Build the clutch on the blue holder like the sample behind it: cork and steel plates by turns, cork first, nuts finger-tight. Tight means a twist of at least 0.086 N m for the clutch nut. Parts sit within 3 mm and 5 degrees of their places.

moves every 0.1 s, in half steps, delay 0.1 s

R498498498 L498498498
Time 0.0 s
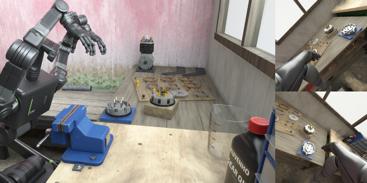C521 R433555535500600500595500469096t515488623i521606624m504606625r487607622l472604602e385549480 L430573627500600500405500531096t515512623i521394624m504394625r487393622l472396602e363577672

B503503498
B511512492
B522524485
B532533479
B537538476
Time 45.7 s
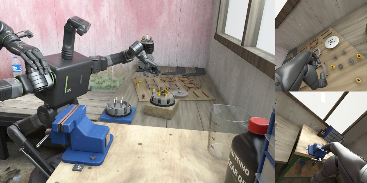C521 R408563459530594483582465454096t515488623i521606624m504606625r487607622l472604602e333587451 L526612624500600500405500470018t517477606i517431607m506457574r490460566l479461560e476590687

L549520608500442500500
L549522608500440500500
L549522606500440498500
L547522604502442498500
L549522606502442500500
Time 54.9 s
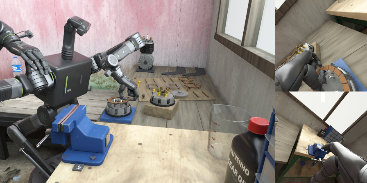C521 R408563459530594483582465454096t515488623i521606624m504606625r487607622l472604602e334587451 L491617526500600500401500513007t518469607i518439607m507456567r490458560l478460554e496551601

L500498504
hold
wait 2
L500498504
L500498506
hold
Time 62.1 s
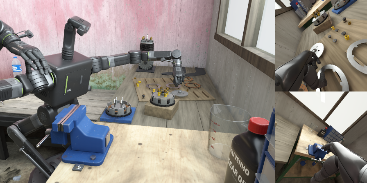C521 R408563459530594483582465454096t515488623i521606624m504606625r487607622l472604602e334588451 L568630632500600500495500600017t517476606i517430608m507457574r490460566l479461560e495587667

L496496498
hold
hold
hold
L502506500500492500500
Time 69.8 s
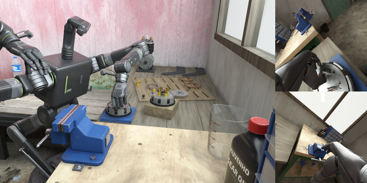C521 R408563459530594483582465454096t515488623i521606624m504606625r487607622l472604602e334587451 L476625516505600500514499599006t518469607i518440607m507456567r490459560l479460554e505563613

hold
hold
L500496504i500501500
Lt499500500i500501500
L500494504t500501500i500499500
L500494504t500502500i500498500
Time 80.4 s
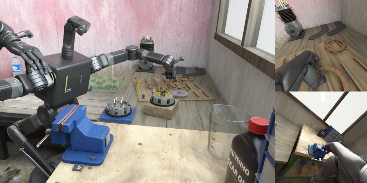C521 R408563459530594483582465454096t515488623i521606624m504606625r487607622l472604602e333587451 L569629656540592504511500401007t518469607i518439608m507455563r490459557l478458551e490581673

L480536501498498508500
L496524500499500520500
L500508500497500532500
L502502500496500538500e528480465
L502502500496500540500
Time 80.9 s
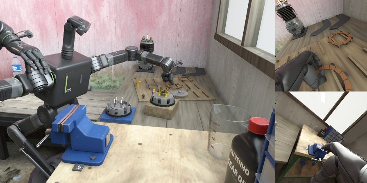C521 R408563459530594483582465454096t515488623i521606624m504606625r487607622l472604602e333587451 L564635656523597502512499401007t519468606i518438608m507455563r490458556l478458551e491581672

L502500500496500540500
L500498500498502534500
L500492500499502520500
L498486500
L498478500500500502500t498497498i501506498r500499500
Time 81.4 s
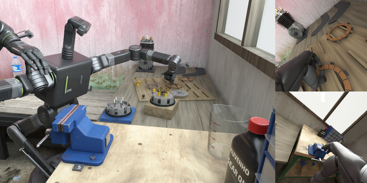C521 R408563459530594483582465454096t515488623i521606624m504606625r487607622l472604602e334588451 L564634656500600500511500401007t518469606i518438608m507455563r490458556l478458551e496579664

L498470500t499499498i501504498
L498458500t499499498i501503499m500500501r500500501l501500501
L494446490500504500500m500501502r500500502l501501502e492476498
L478442465500514500500m500501503r500501502e488470505
L461448436500526500500e486474511
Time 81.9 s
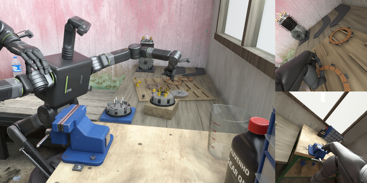C521 R408562459530594483582465454096t515488623i521606624m504606625r487607622l472604602e333587451 L562624653500600500507500400007t517470607i519438608m507456565r490458558l479459553e495574664

L450464414500534500500e487486513
L446472404498538500500i500503499m500500501r500500501l500500501e490488508
L442480402500540500500t500497498e496488500
L442480400500540500500t500496498i500504499m500500499r500500499l501500500e500486494
L442480400500540500500t500496497i501505498m500499498r500499498l500499498e503480486
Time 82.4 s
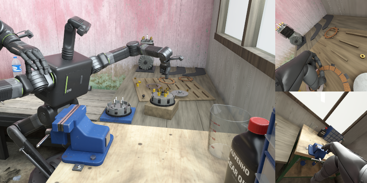C521 R408563459530594483582465454096t515488623i521606624m504606625r487607622l472604602e334588451 L551618633501600501479501402007t517469607i518438608m507456566r490458559l478459554e493572666

L442482400498540502500t500495497
L444482400498540502500i501506497m500499498r500499498
L444482400498540502500e510470466
L444482400498540500500e508458458
L442482400500540500500i501505498m500500499l500500499e504446452
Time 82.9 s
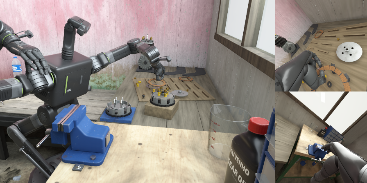C521 R408563459530594483582465454096t515488623i521606624m504606625r487607622l472604602e334587451 L535613605501600500444500417007t517469607i518439607m507455563r490457556l478458552e495564658

L442482402500540502500e506452446
L444482402500540502500e508460444
L444484404498540502500e508468444
L444486404498540500500i500504499e507470440
L444486404498540500500t500495496i500505499e505472438
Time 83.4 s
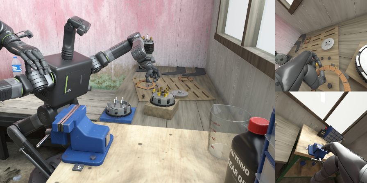C521 R408563459530594483582465454096t515488623i521606624m504606625r487607622l472604602e333587451 L521610580500600501419501441007t517469607i518439607m507455563r490457556l478458551e497554643

L444484402498542500500e503474434
L444486402498540502500e503478430
L444486402498540502500e501480428
L444488404498540500500t500495496e497482424
L444490404500542500500e495484426
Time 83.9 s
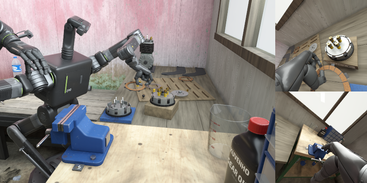C521 R408563459530594483582465454096t515488623i521606624m504606625r487607622l472604602e333587451 L507606555500600500404500472007t517469607i518438608m507455563r490457556l478458551e497548625

L444488404500540500500e491484426
L444486404498540500500
L444488404498540500500
L450504414498536500500
L463536440498526500500
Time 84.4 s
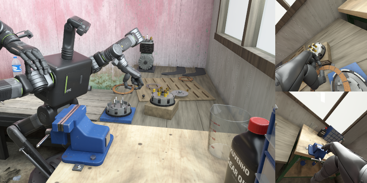C521 R408563459530594483582465454096t515488623i521606624m504606625r487607622l472604602e334587451 L494605531501600501400501506007t517469607i518438608m507455563r490457556l478458551e495546607

L478562465498516502500e506524460
L491566486e507522474
L498548498e507518486
L498524504
hold
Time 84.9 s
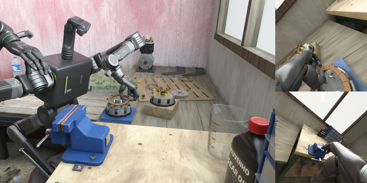C521 R408563459530594483582465454096t515488623i521606624m504606625r487607622l472604602e334587451 L491618526500600500401500513007t517469607i518438608m507455563r490457556l478458551e496551601

hold
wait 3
L500496504
hold
L500496504
hold
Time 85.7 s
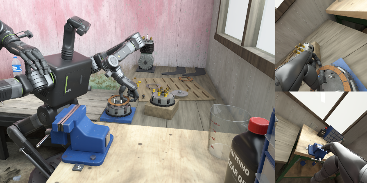C521 R408563459530594483582465454096t515488623i521606624m504606625r487607622l472604602e334587451 L491618527500600500401500513007t517469607i518438608m507455563r490457556l478458551e496551601

hold
L500502502494502496500
L498506502488502495500
L496510504484504491500
L494514502480504491500
L496518502484504493500
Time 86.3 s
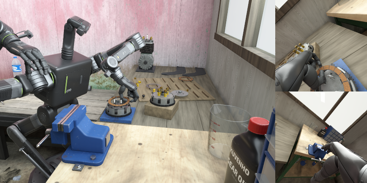C521 R408563459530594483582465454096t515488623i521606624m504606625r487607622l472604602e334587451 L491619526504600492401505515007t517469607i518438608m507455563r490457556l478458551e498552603

L498522502490502496500
L500522502
L500518502
L500508504t499498497i501504498m500500501l501500501
L498502504m500501502r500501501l501501502
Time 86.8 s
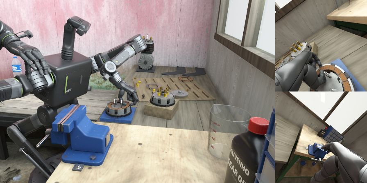C521 R408563459530594483582465454096t515488623i521606624m504606625r487607622l472604602e334587451 L491624526506599485402509516007t517469607i518438608m507455563r490457556l478458551e499554603

hold
Lt499497498m500501503r500501502l501501502
hold
Lt499498499i500503499m500499500r500499500l500499500
Lt500500499i500500501m500500498r500500499l500500499
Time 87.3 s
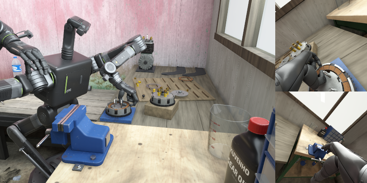C521 R408563459530594483582465454096t515488623i521606624m504606625r487607622l472604602e334587451 L490625526507599486402509515007t517469606i518438608m507456566r490458559l479460553e499555603

L500496504t500501499i500499500l500500499
Lt500502500i500498500m500500499
L498494502t500503500i500497499
Lt500503501i500497500
L498486502t499507501i499494500m500501504r500500502l500500502
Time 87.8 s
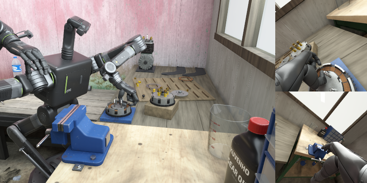C521 R408563459530594483582465454096t515488623i521606624m504606625r487607622l472604602e334587451 L490624526507599486402509515010t518471606i518436608m507456564r490458558l478459552e499554603

L500468502t499504500m500500506r500501504
L500452502m500500506l501501505e489474513
L500442502m499500506l500500503e485468515
L498452502r500500502l500500503
L498474502r500500502l500500502
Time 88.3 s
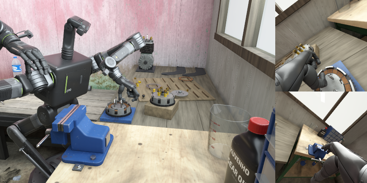C521 R408563459530594483582465454096t515488623i521606624m504606625r487607622l472604602e334587451 L490615526507599485402509515018t517477607i517430608m506456572r490459562l478460557e497549606

Lm500500501r500500502
Lr500500502
Lr500500502l500500501
L500498508500502500500t500499500r500500502
L509496528502508500500l501501501
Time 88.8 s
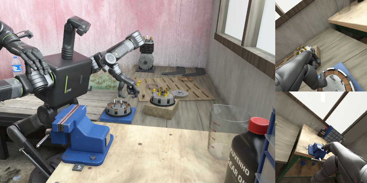C521 R408563459530594483582465454096t515488623i521606624m504606625r487607622l472604602e334587451 L490613526506599486402509516018t517477607i517430608m506456574r490459565l478460559e497549607

L522496553504518502500
L534500579506528502500
L538506594506534502500e514532634
L540510600508536502500e504540644
L541510602508536502500e493550648
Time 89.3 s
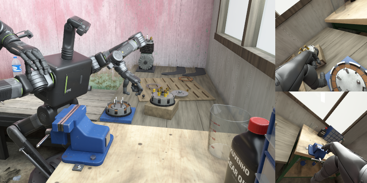C521 R408563459530594483582465454096t515488623i521606624m504606625r487607622l472604602e334587451 L497614542503599489407507535017t517476607i517430608m506456574r490459566l479461560e500555634

L543510602508536502500e478556647
L543512604508538500500
L543512606508538500500
L543512606508540500500
L543514606506540500500
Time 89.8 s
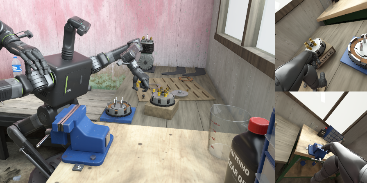C521 R408563459530594483582465454096t515488623i521606624m504606625r487607622l472604602e334588451 L508617568499600495423503563017t517476607i517430608m506456574r490459566l479461560e491572668

L543514604506538498500
L543514604504538498500
L541516604504538498500
L543518604504540498500
L543518604504540498500
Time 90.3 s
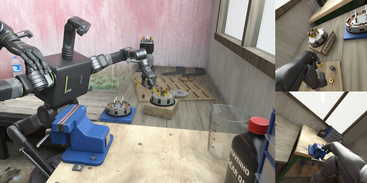C521 R408563459530594483582465454096t515488623i521606624m504606625r487607622l472604602e334588451 L518621594499600499447501585017t517476607i517430608m506456574r490459566l479461560e475589687

L543520606502540498500
L543520604500538500500
L540518598500538500500
L538518590502536498500
L529518571502528498500
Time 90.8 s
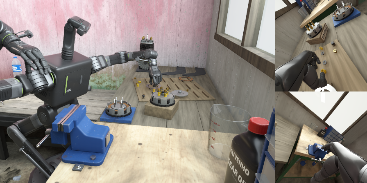C521 R408563459530594483582465454096t515488623i521606624m504606625r487607622l472604602e334588451 L529626619500600499477501597017t517476607i517430608m506456574r490459566l479461560e468594691

L520518547502518500500
L509512524502510500500
hold
hold
L500498500
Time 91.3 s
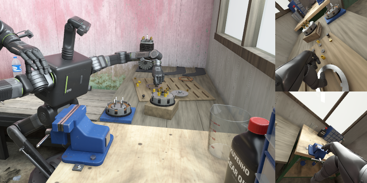C521 R408563459530594483582465454096t515488623i521606624m504606625r487607622l472604602e334588451 L532630628500600500489500599017t517476607i517430608m506456574r490459566l479461560e468594691

hold
L500506500
L498516500
L498524500
L498524500
L500518500
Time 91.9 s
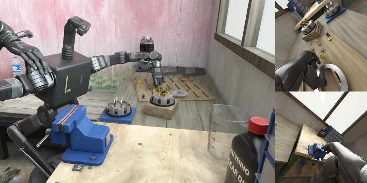C521 R408563459530594483582465454096t515488623i521606624m504606625r487607622l472604602e334588451 L532633628500600500489500599017t517476607i517430608m506456574r490459566l479461560e468594692

L500508500
hold
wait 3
L498498498
L498498496
hold
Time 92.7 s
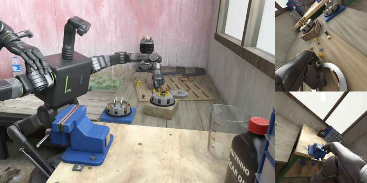C521 R408563459530594483582465454096t515488623i521606624m504606625r487607622l472604602e334588451 L532635628500600500489500599017t517476607i517430608m506456574r490459566l479461560e468594692

hold
L500500500
hold
Lt500498500i500503500
Lt501495500i501505500
Li501505500
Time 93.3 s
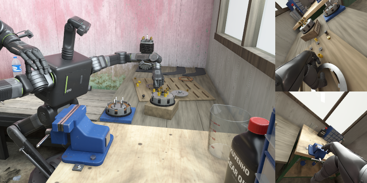C521 R408563459530594483582465454096t515488623i521606624m504606625r487607622l472604602e334588451 L532635627500600500489500599016t517475607i517432608m506456574r490459566l479461560e468594692

Li501505500
Li500505500
Lt500499500i500505500
Lt500498500i500506500
Lt500500499i500501499
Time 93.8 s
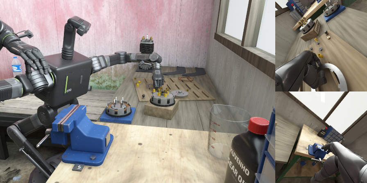C521 R408563459530594483582465454096t515488623i521606624m504606625r487607622l472604602e334588451 L532635627500600500489500599008t518471607i518438609m506457574r490459566l479461560e468594692

Lt500498499i501503498l500500499
Lt500496498i501504497m500500497r500500497l500500498
L500496500t500494498i501506497l501500497
L500490500m500500497r500500497
L500486500t501496499i501505499m500500497r500500497l501500497
L500480500t501497499m500500497
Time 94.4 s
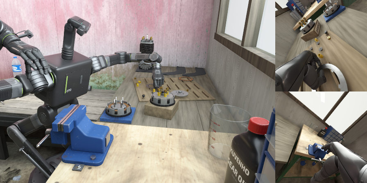C521 R408563459530594483582465454096t515488623i521606624m504606625r487607622l472604602e334588451 L532634627500600500488500599005t517469606i518440607m506456571r490460563l480461557e468594692

L498476498m500500497r500500497
L496466494r499499498l500499499
L491460484
L478462457500502500500
L465472427500506500500
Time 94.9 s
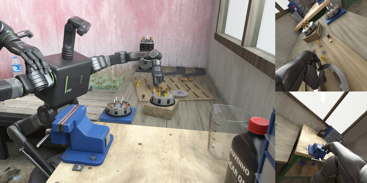C521 R408562459530594483582465454096t515488623i521606624m504606625r487607622l472604602e334588451 L531627625500600500488500599005t518469607i519441608m506456567r490459559l479460554e469593691

L454478408500506500500
L447480398500506500500
L447480396500506500500
L447480396500508500500
L447480398e546470464
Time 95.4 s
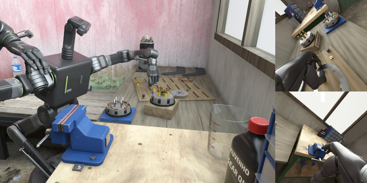C521 R408563459530594483582465454096t515488623i521606624m504606625r487607622l472604602e334588451 L520622602500600501494499600005t518469608i519441608m506456567r490459559l479460554e477588686

L447480398498506500500e548464458
Re496498502 L450482400498506500500t500497497i500503499e548458452
L447482398498508500500e551458440
L447482396500508500500e553456434
L447482396500506500500e551454428
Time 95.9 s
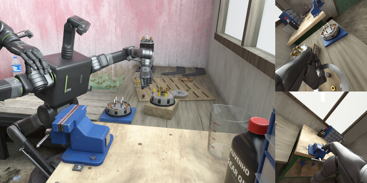C521 R408563459530594483582465454096t515488623i521606624m504606625r487607622l472604602e333587451 L508618579500600500499500600005t518469607i518441608m506456567r490459559l479460554e487581676

L449482398500506500500e548454420
L448484400498506500500e544458412
L448486400498506500500e538456408
L447486398498506500500e534458398
L447486398500508500500e527458395
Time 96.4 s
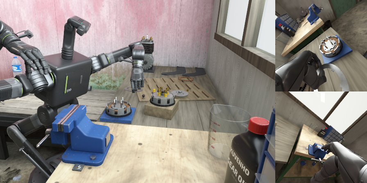C521 R408563459530594483582465454096t515488623i521606624m504606625r487607622l472604602e334588451 L494615551500600500505500600005t518469607i518441608m506456567r490459559l479460554e500567650

L447486398500508500500e521464391
L447488398498506500500e511462389
L448488400498506500500
L452494408498506500500
L458506422
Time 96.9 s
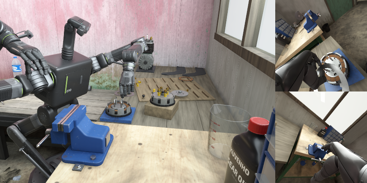C521 R408563459530594483582465454096t515488623i521606624m504606625r487607622l472604602e334588451 L482612527500600500511500599005t518469607i518441608m506456567r490459559l479460554e503560627

L474524451498502500500e497498438
L489534482
L498528500
hold
hold
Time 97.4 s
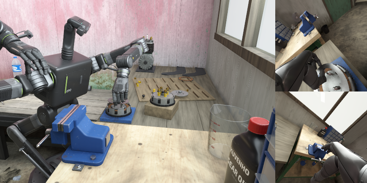C521 R408563459530594483582465454096t515488623i521606624m504606625r487607622l472604602e334587451 L477618516500600500513500599005t518469607i518441608m506456567r490459559l479460554e503560614

hold
hold
hold
L500496506
hold
